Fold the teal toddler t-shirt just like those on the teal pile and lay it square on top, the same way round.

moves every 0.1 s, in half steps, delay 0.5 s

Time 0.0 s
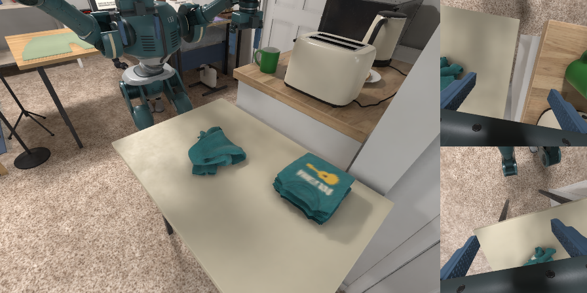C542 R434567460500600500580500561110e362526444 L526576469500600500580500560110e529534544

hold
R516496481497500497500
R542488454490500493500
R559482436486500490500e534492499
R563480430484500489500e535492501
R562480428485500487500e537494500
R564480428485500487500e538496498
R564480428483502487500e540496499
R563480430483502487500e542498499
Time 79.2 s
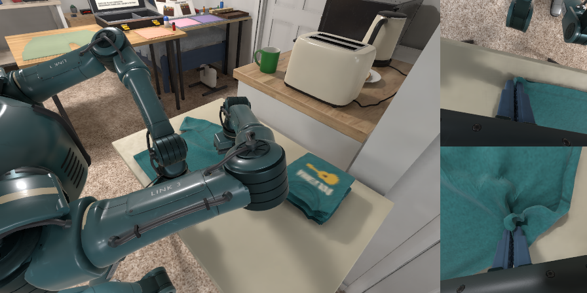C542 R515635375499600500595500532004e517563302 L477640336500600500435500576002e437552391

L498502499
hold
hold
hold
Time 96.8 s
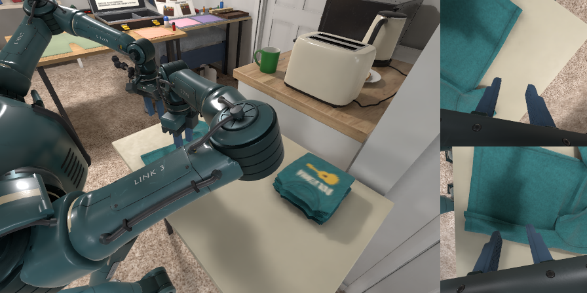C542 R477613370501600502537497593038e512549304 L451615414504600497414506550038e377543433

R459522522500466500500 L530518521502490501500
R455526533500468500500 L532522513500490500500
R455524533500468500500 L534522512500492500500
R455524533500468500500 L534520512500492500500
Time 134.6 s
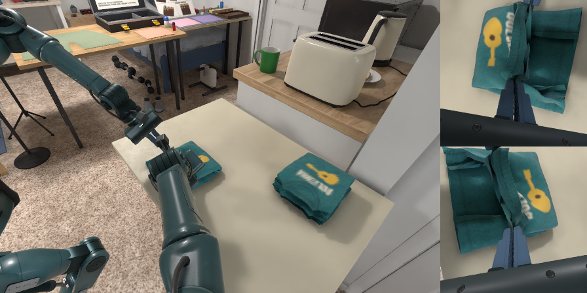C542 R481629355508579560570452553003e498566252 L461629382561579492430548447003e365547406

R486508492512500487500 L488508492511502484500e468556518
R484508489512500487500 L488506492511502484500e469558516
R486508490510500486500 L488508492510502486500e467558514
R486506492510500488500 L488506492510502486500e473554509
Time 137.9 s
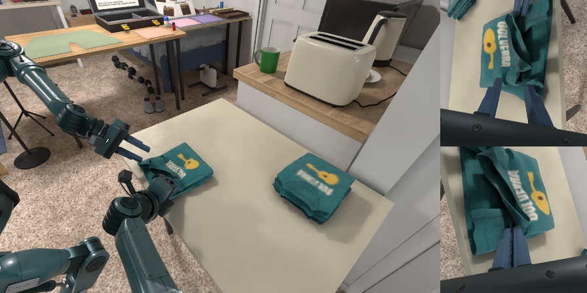C542 R472634349529558576552423538003e496594244 L446627373573568503434572477034e348563414

L494492500520518524500e532450476
L494492500520518524500e532454474
L493492502520516524500e532460476
L494494500520516524500e534468476
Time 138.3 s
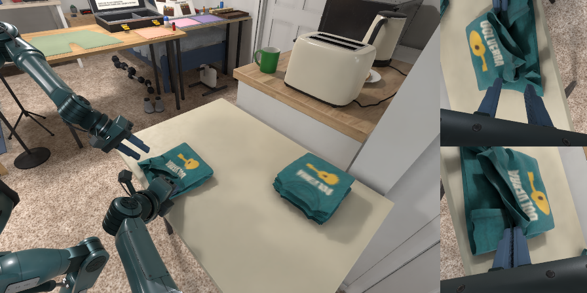C542 R472634349529558576552423538003e496594244 L445626374561579505421561497034e355552410

L495492503520518524500
L495492503520518524500
L493490502518516524500
L493492502520516524500
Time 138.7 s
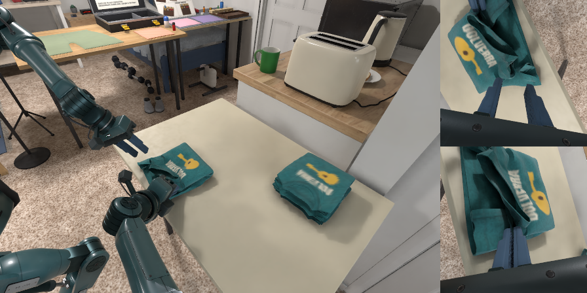C542 R472634349529558576552423538003e496594244 L444624374547587511412545516034e362542405

L495490503521516522500
L495490503521518522500
L495492503517516521500e528480473
L498496501511508513500e520486481
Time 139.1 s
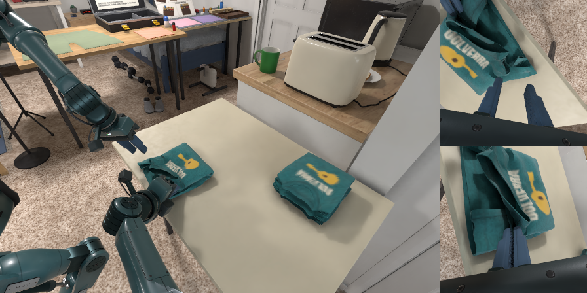C542 R472634349529558576552423538003e496594244 L442623374533592520409526533034e368537400

L498498499
hold
L500500500500500500500
L500502500500504500516
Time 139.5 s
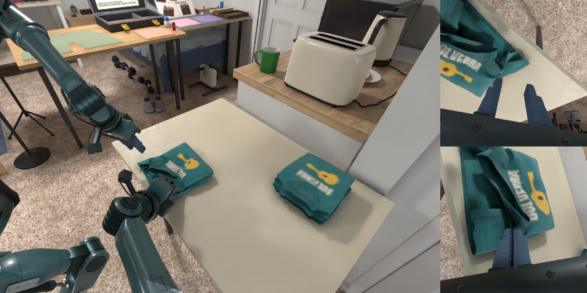C542 R472634349529558576552423538003e496594244 L441620375521593530412505547034e375533395

L501512496500514500500
L500522494498524501500
L500528492498530501500
L500528494498532501500
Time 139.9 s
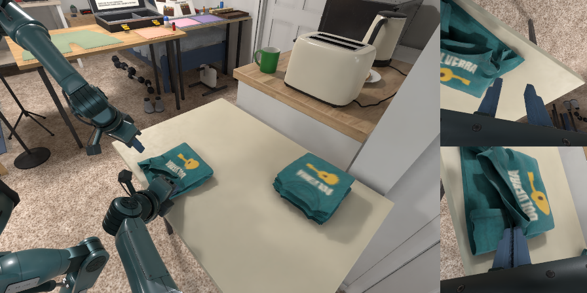C542 R472634349529558576552423538003e496594244 L441620375518593533413500549034e376532394

L500528492498532501500
L500526492498530501500
L500526492499530502500
L500526494500528500500
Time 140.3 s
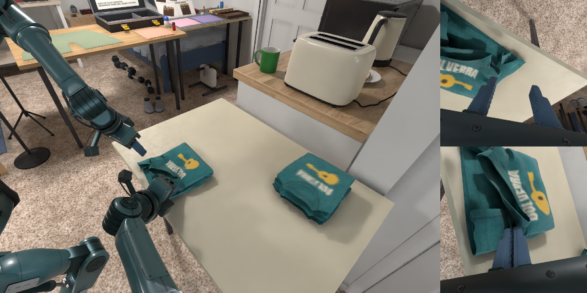C542 R472634349529558576552424538003e496594244 L441623374521593530419500559050e375535396

L503528497498518499500
L506530502e512512501
L507528504500500500500e516514500
L505526504e513524506
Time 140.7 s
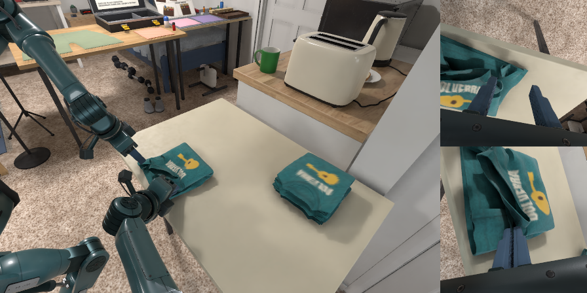C542 R472634349529558576552424538003e496594244 L441629372526594523435500576050e374539399

L503516503e504520507
Le501510502
hold
hold
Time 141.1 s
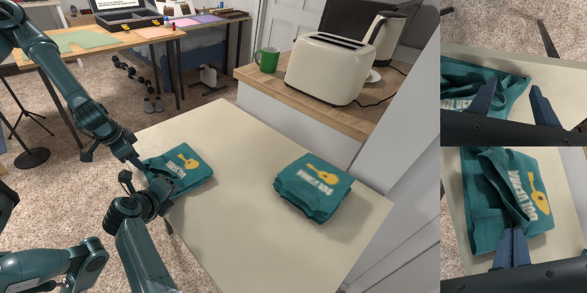C542 R472634349529558576552423538003e496594244 L441635372528594519444500583050e376542400

L500500500
hold
L500502500
hold
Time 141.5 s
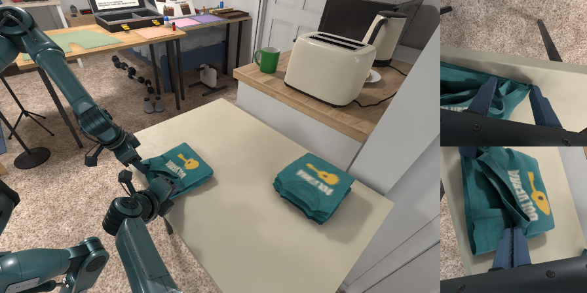C542 R472634349529558576552423538003e496594244 L442638372528594519443500582050e377545401

L500502500
L500502500
L500504500
hold
L500502500
L500502500
hold
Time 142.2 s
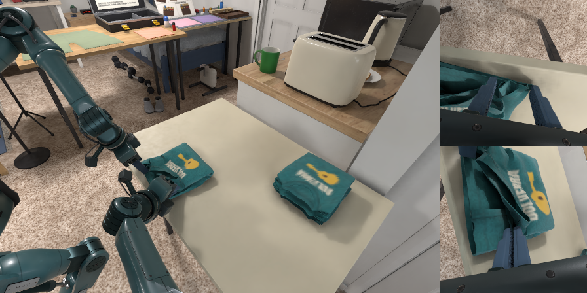C542 R472634349529558576552423538003e496594244 L442638372528594519443500582050e377545401

L500502500
L500502500
L500504500
hold
L500502500
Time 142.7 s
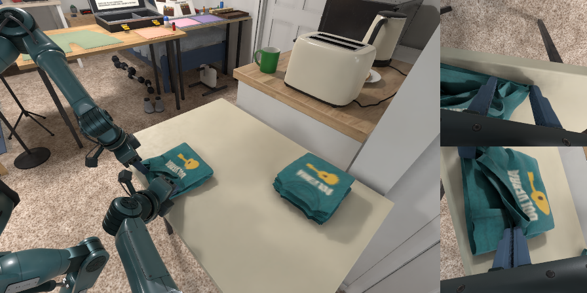C542 R472634349529558576552423538003e496594244 L442639373528594519443500582050e377546401

L500500500
hold
hold
hold
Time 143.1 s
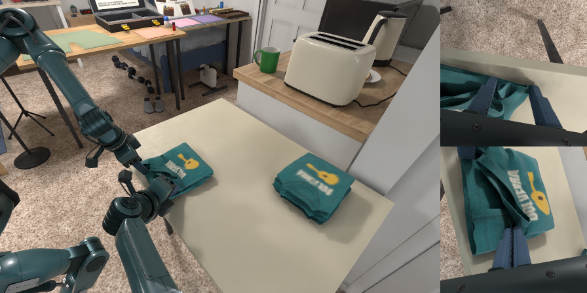C542 R472634349529558576552423538003e496594244 L442639373528594519443500582050e377546401

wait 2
L500498500
L502496501500500500490
L503496497500500500490
L504498495500500500490
L504500493500500500492
L507500491500500500490
L507500491500500500492
L506500493500500500490
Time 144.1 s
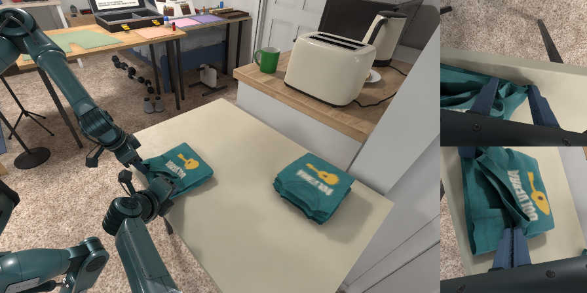C542 R472634349529558576552423538003e496594244 L442639372528594519443500582040e377546401

L506500493500500500491
L507500491500500500490
L505500491
L504500493500500500495
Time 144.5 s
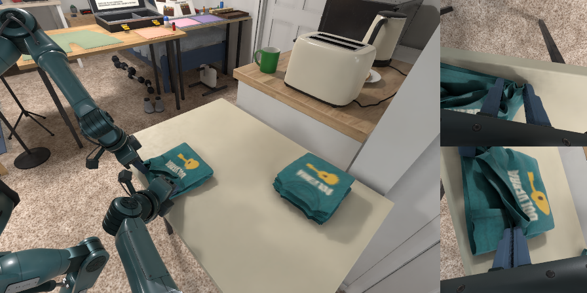C542 R472634349529558576552423538003e496594244 L444639371528594519443500582024e379546400

L506500493500500500495
L506500493
L504500495
hold
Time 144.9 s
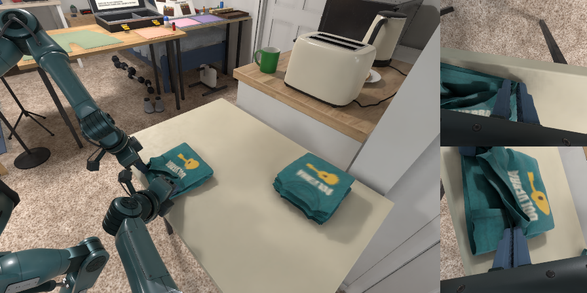C542 R472634349529558576552423538003e496594244 L445639369528594519443500582010e381546399

hold
hold
hold
L497500503
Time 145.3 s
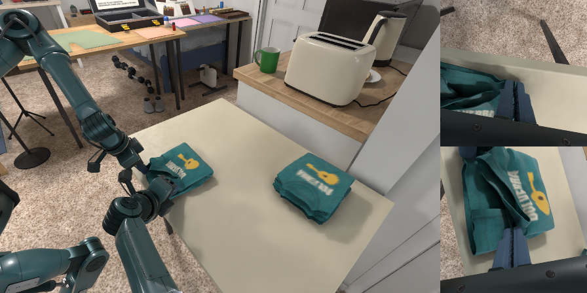C542 R472634349529558576552423538003e496594244 L446638368528594519443500582004e382546398

L494500507
L493500509
L493500509
L493500509
L493498509
L493498509
L493500509
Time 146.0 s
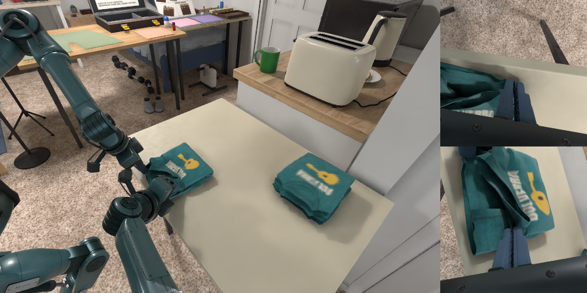C542 R472634349529558576552423538003e496594244 L445638368528594519443500582004e381546399

hold
hold
hold
hold
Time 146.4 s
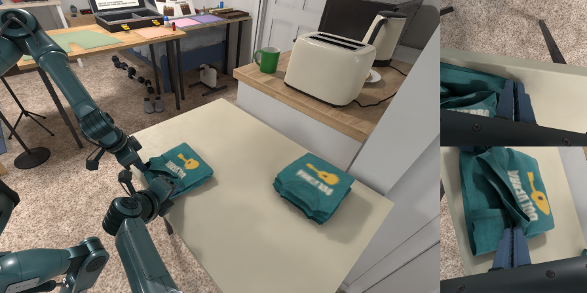C542 R472634349529558576552423538003e496594244 L444638370528594519443500582004e379546400

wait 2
L503500497500498500528
L506498493
L507498491
L507498490
L507500490
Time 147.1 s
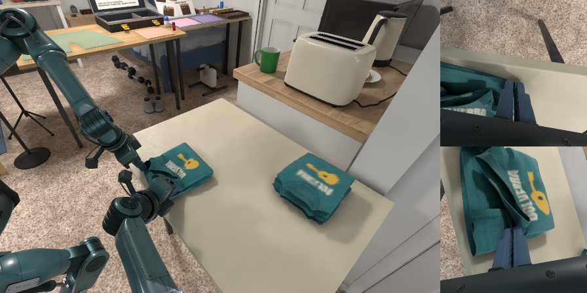C542 R472634349529558576552423538003e496594244 L443638371528594519443500582004e378546401

L507500491
hold
L501498498
L501492496
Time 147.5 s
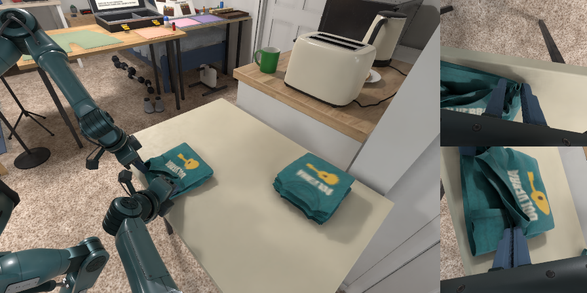C542 R472634349529558576552423538003e496594244 L444638370528594520443500582032e380546400

L500486492
L499484489
L497482489
L491472487
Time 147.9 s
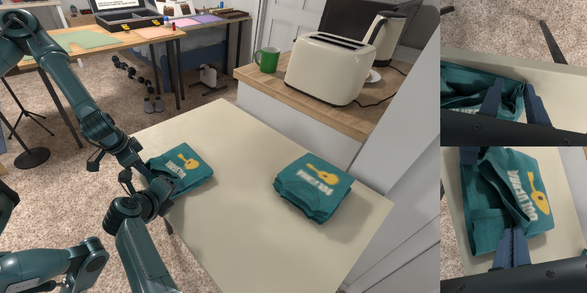C542 R472634349529558576552423538003e496594244 L445638368528594520443500582032e381546399

L481462486e481470493
L475458485
L478460483
L486474490
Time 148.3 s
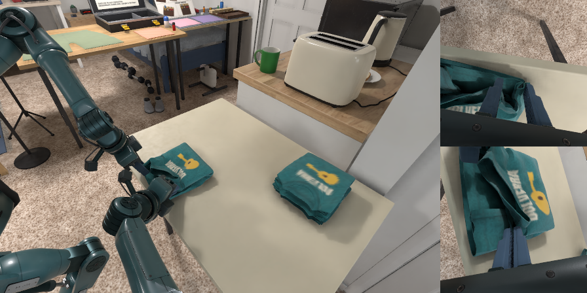C542 R472634349529558576552423538003e496594244 L445635367528594520443500582032e381544398

hold
hold
hold
R500496500500500500519
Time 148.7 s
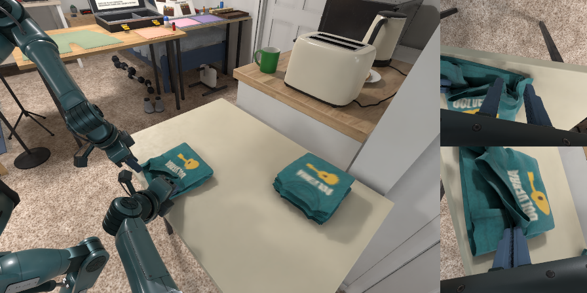C542 R472634349529558576552423538003e496594244 L441627364528594520443500582032e376538397

R500494500
R500492500
R501492498
hold
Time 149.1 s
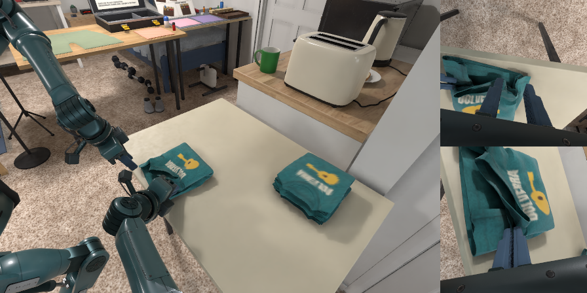C542 R472634349529558576552423538003e496594244 L440625363528594520443500582032e375537397

R498500499
R493500496496500505500
R488498490493500510500
R487496486492500512500
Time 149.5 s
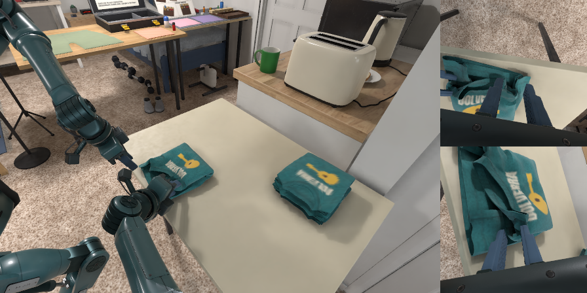C542 R472633349529558576552424538022e496593244 L440625363528594520443500582032e375537397

R487498486490500514500
R485498486490500514500
R485496486492500512500
R488488484496500507500
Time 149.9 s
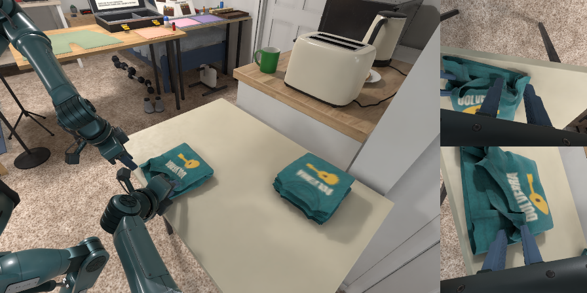C542 R471633348527560575555426540022e496592244 L440625363528594520443500582032e376537397

R489480480
R487474478
R489474478
R493484488
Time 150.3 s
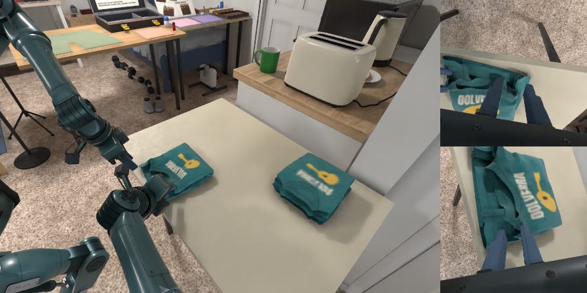C542 R468632345521567571562435544022e497590243 L440625363528594520443500582032e376537397

hold
hold
R500496500491488495528 L499494504499502502518
R501490498484474489500 L498488506497502503500
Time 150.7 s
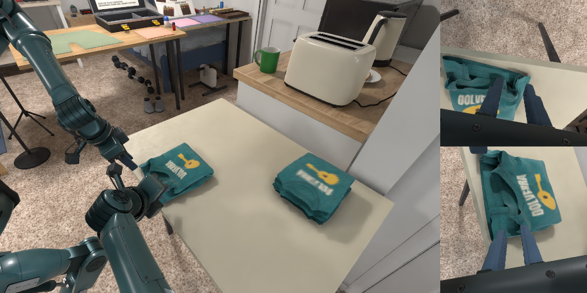C542 R465627340520568571562436544022e497587240 L440625363528594520443500582032e376537397

R501484498483468487500e502458501 L498486508496502505500
R501486496483468487500 L498486508496502505500
R501486496483468487500 L498488508497502503500
R499488496481468486500 L498488508497502503500
